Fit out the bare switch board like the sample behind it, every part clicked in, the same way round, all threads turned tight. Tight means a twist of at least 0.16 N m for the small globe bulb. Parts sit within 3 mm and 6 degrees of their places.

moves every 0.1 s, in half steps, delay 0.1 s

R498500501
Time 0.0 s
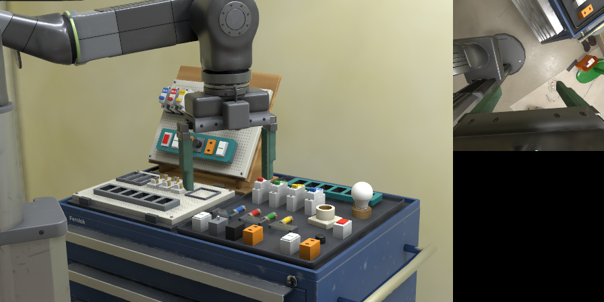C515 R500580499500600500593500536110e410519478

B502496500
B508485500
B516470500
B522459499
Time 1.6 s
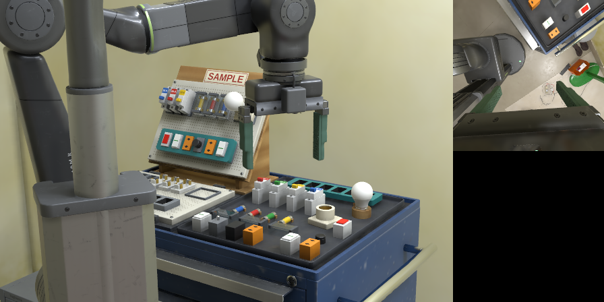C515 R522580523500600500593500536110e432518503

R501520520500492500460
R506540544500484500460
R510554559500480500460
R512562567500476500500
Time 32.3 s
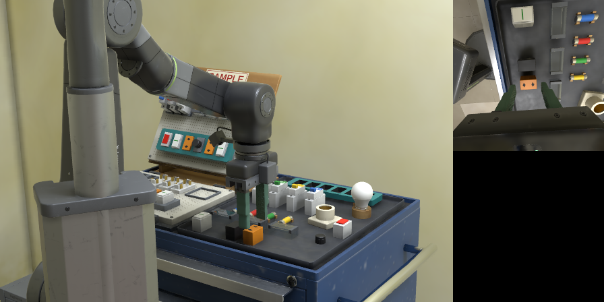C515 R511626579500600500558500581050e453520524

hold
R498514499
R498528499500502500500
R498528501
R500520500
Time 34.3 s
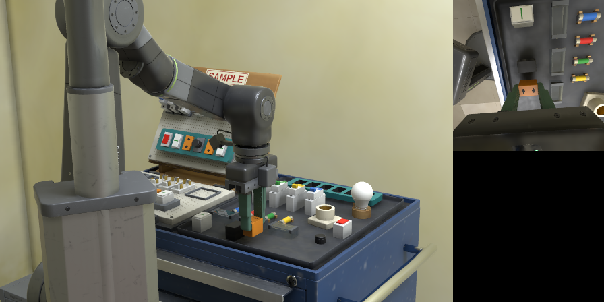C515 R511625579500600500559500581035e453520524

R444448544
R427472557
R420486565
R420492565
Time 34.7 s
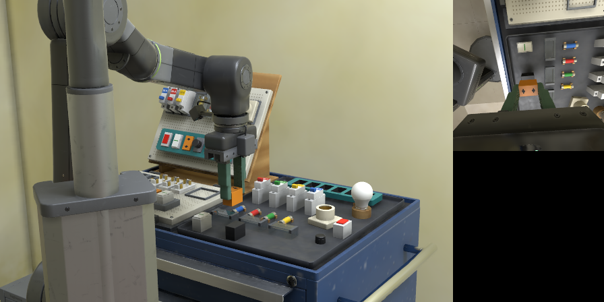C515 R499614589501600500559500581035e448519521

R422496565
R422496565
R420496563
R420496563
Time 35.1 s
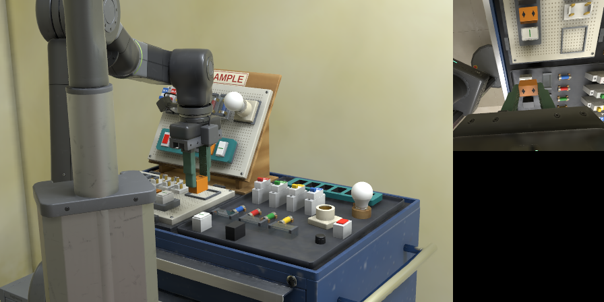C515 R482612603501600500559500581035e446520525

R420496565
R422496565
R422496563
R422498563
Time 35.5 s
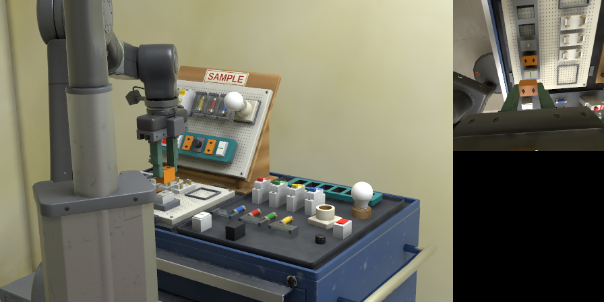C515 R465611618501600500559500581035e443521534

R424504562
R430514556
R452530538
R476544519
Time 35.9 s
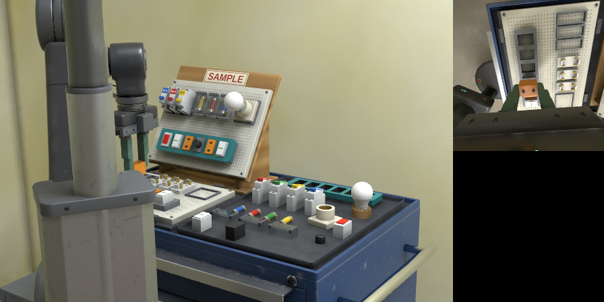C515 R448613632501600500559500581035e438525544

R493542504
R499532498
R499518496
hold
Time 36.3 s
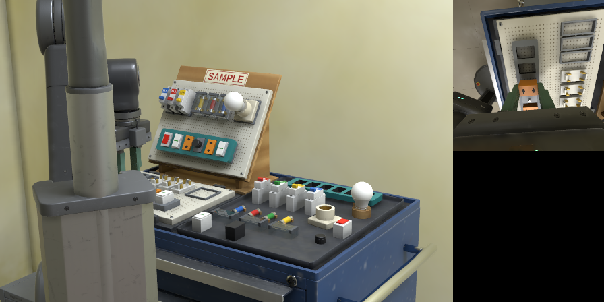C515 R445622634500600500559500581035e437527549

hold
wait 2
R501498498
R503498497
hold
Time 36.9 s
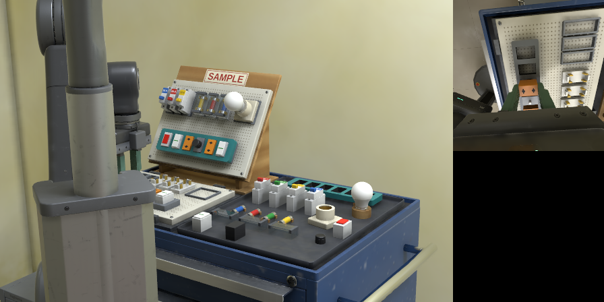C515 R445623634500600500559500581035e437527550

R501498496
R499498496
hold
hold
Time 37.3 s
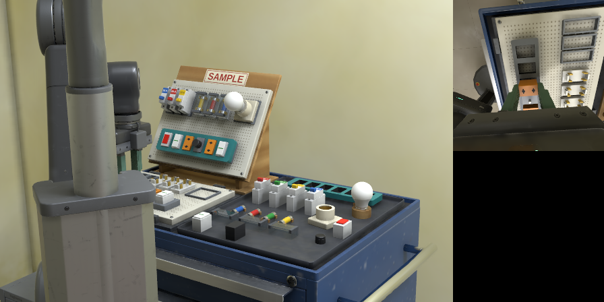C515 R445622634500600500559500581035e437527549

R499502498
R498506499
R498510499
R499512498
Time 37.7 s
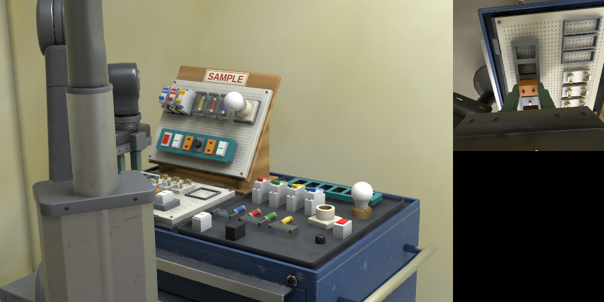C515 R445624634500600500559500581035e437527550

R499518498
R499524498
R499530498
R499536498
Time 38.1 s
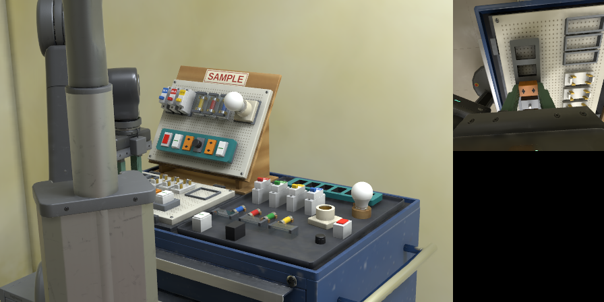C515 R445626634500600501559499581035e437527551

R499532498
R499530498
R499514498
R499498498
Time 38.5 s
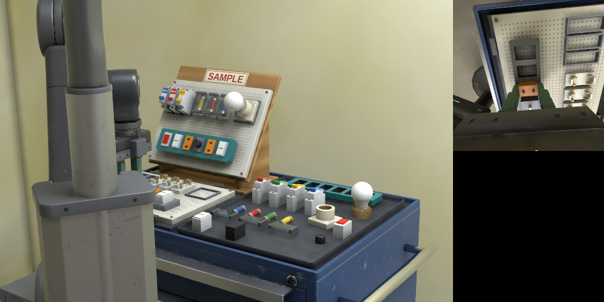C515 R445627634500600501559499581035e437528552

R499494498
hold
hold
R499494498500500500515
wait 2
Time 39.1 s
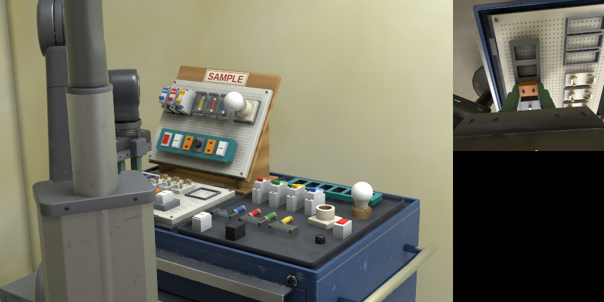C515 R445627634500600500559500581035e437528551

hold
hold
hold
R502486493
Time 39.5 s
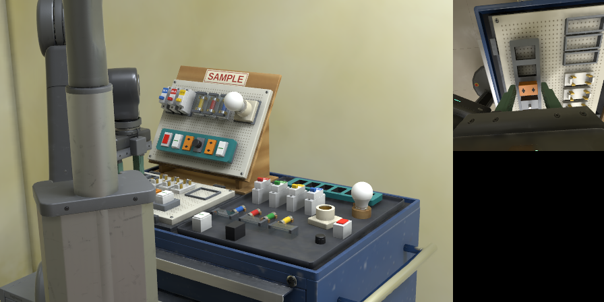C515 R445626634500600500559500581050e437527551

R509458489
R526448474
R549458453
R566476438
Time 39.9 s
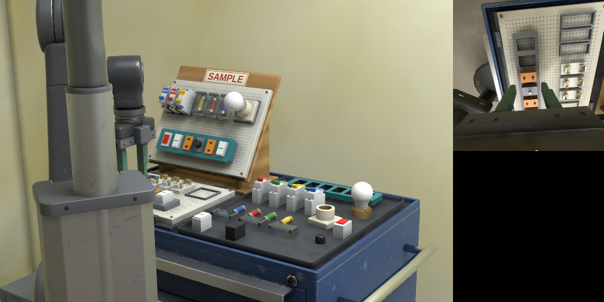C515 R449618630500600500559500581050e438525546

R575492432
R576504429
R574510430
R573514432
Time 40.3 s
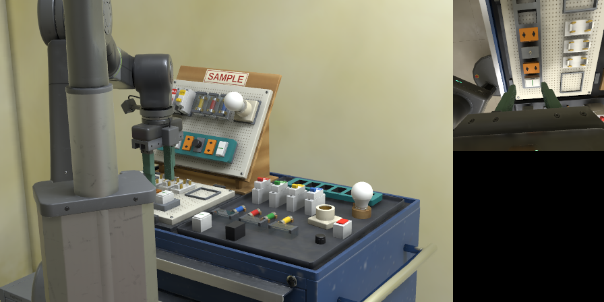C515 R466617616500600501559500581050e443522535

R573514432
R566514438
R553516450
R538520465
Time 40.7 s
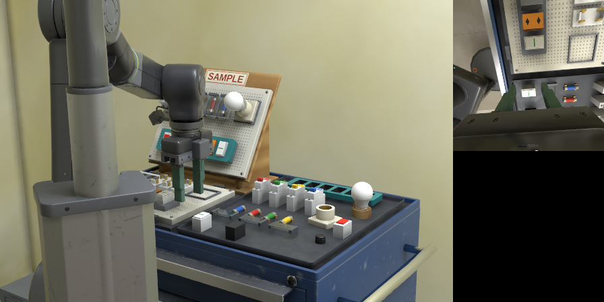C515 R481620602500600501559500581050e446520527

R525524477
R513518486
R502508493
hold
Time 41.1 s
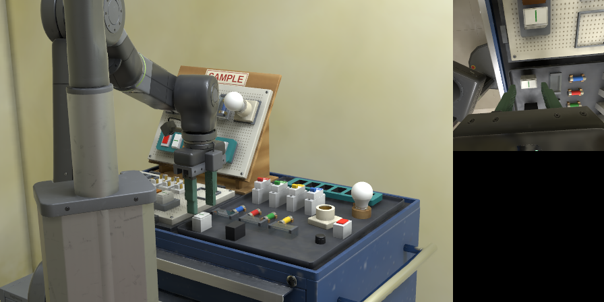C515 R486625597500600500559500581050e447520527

hold
hold
R500500500
hold
R499500502
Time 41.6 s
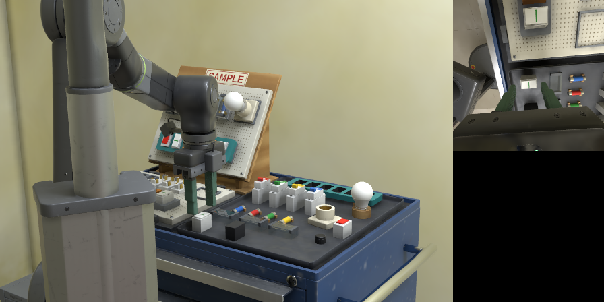C515 R486625597500600500559500581050e447520527

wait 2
R499500498
hold
R499502498
R499516498
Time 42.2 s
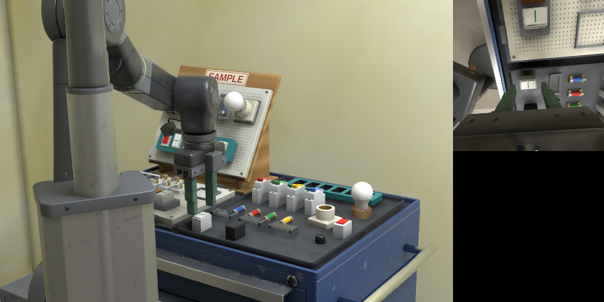C515 R486625598500600500559500581050e447520527

R499530498
R498530499
R498524499
hold
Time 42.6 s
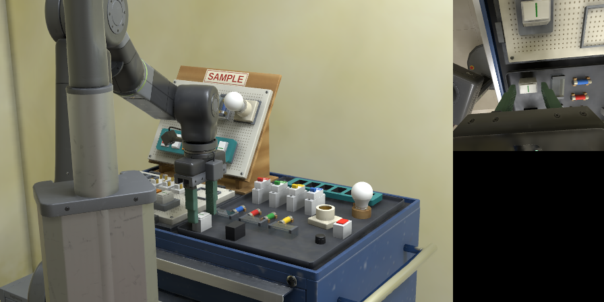C515 R486630598500600500559500581050e448521530

R500502500
hold
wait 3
R497498497
hold
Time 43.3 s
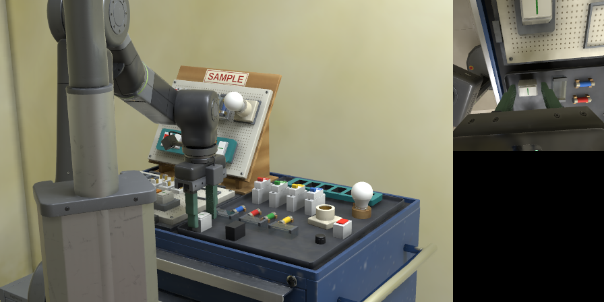C515 R486632598500600500559500581050e449521531

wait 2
R499500498500500500460
R499498498500500500460
R498498499500500500460
R498500501500500500460
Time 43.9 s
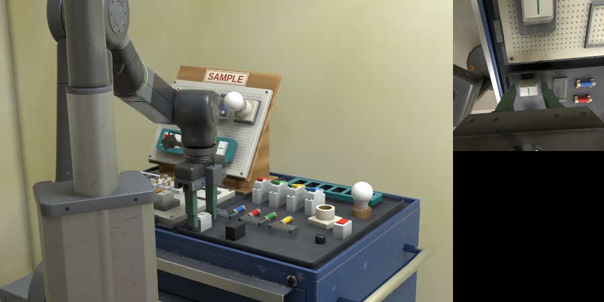C515 R486632598500600500559500581042e448521531

R498500501500500500490
R499500498500500500490
R496484501500500500490
R488456508
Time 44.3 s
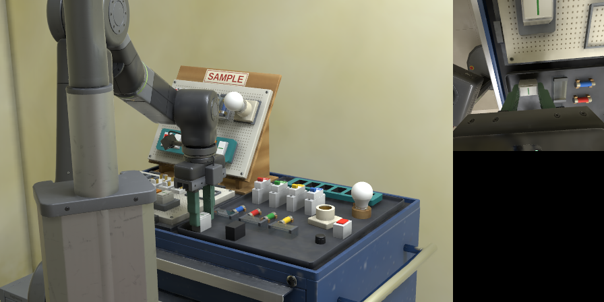C515 R486632598500600500559500581035e448521531

R471438522
R451438540
R434448555
R426458564
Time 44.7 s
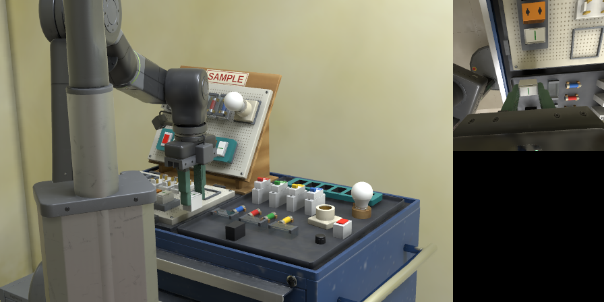C515 R480620603500600500559500581035e446520527

R423468567
R421474567
R421480567
R419484568
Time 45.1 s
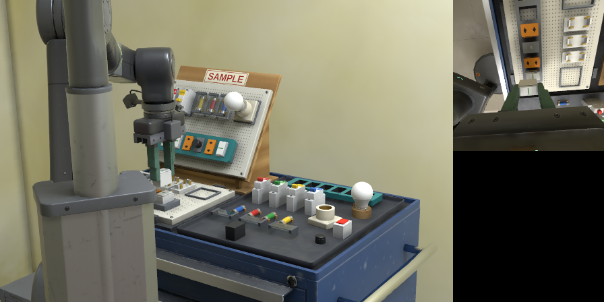C515 R463612618500600500559500581035e442521533

R419494568
R422508565
R434524555
R453540540
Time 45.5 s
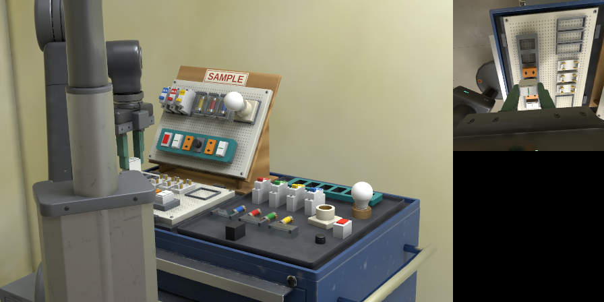C515 R445612633500600500559500581035e437525545

R473546522
R489542507
R498528501
R499510498
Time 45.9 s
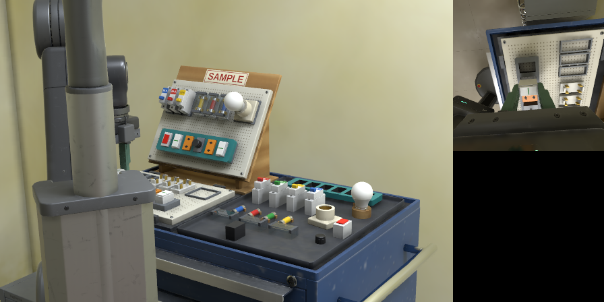C515 R438621639500600500559500581035e434529553

hold
hold
hold
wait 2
R501498498
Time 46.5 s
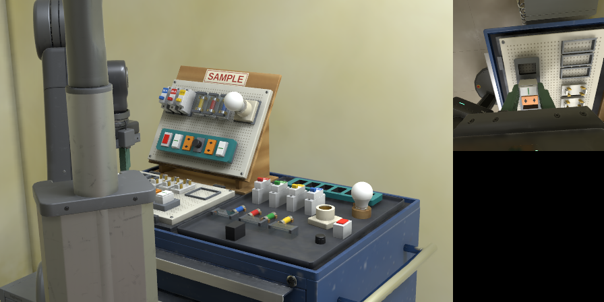C515 R438623639500600500559500581035e434529554

hold
R501498496
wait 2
R499502498
R499506498
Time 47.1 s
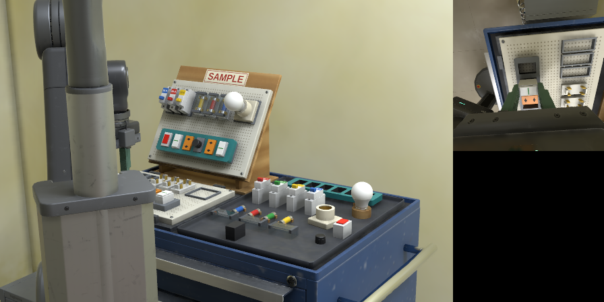C515 R438622639500600500559500581035e434529553

R501508498
R501512498
R499518498
R499524498
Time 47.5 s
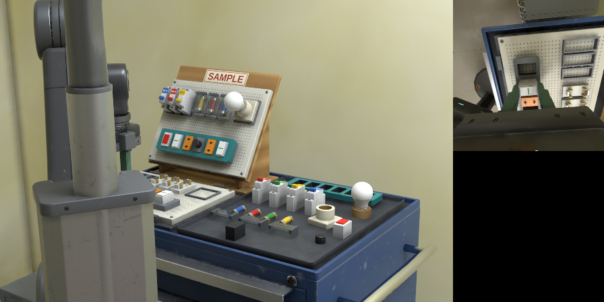C515 R438625639500600500559500581035e434529554

R499530498
R499538498
R499532498
R499528498
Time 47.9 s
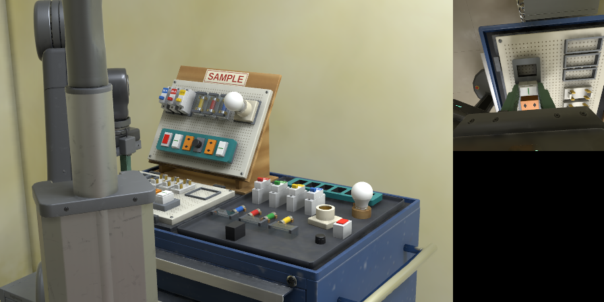C515 R438627639500600501559499581035e434529555

R499512498
R499498498
R499494498
hold
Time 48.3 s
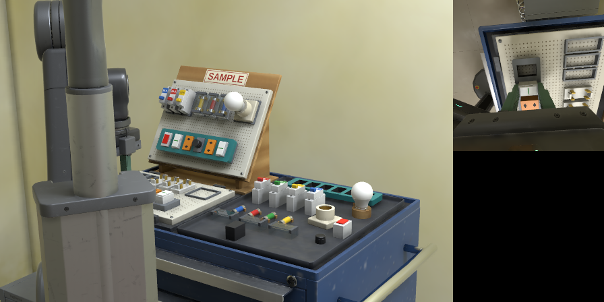C515 R438627639500600501559499581035e434530555

hold
R499494498500500500515
hold
hold
R501496496
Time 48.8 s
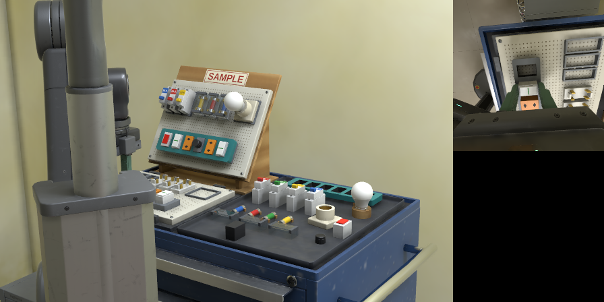C515 R438626639500600500559500581049e434529555

R505484495
R514460490
R538450479
R567462465
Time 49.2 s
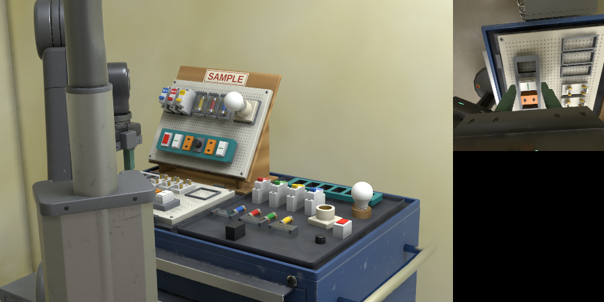C515 R439624639500600500559500581050e435528552

R588482457
R596494455
R595500453
R595502453
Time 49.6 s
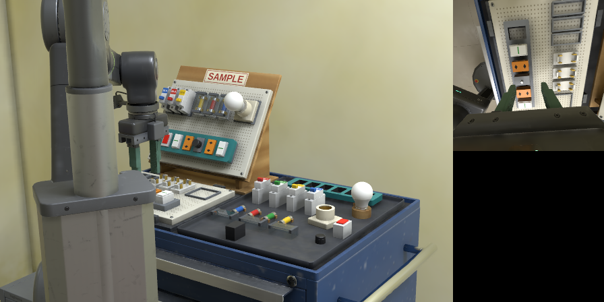C515 R457617630500600500559500581050e441525545

R595502453
R593504454
R593504454
R595504453
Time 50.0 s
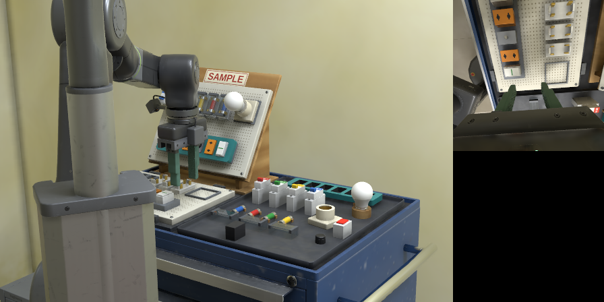C515 R479618620500600500559500581050e448524541

R595502453
R593502454
R594502456
R594502456
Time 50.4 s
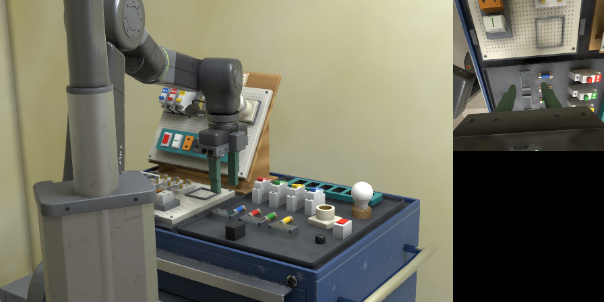C515 R500619610500600500559500581050e454524539

R593504454
R593504454
R593502454
R593502454499498498500
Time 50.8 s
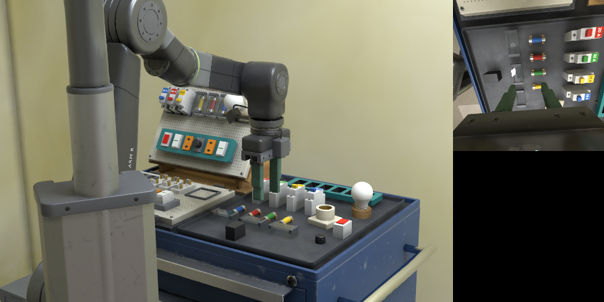C515 R522620600500600500559500581050e462525539

R591504454
R590504457
R583504461
R568508467
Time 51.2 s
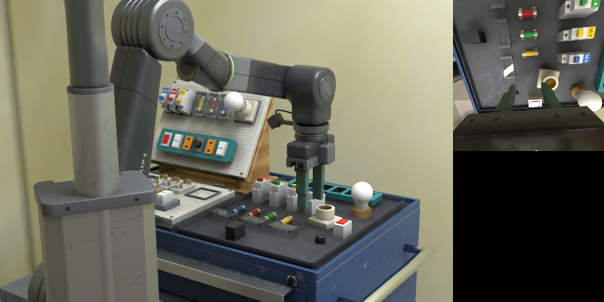C515 R543621591500600500558500581050e473528540

R547514475
R529520484
R514516492
R505508496
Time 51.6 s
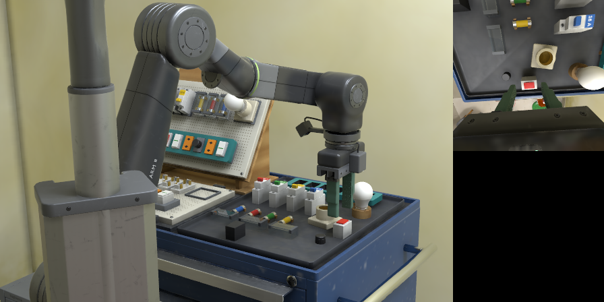C515 R555624585500600500558500581050e480531541

hold
hold
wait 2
R496498501
hold
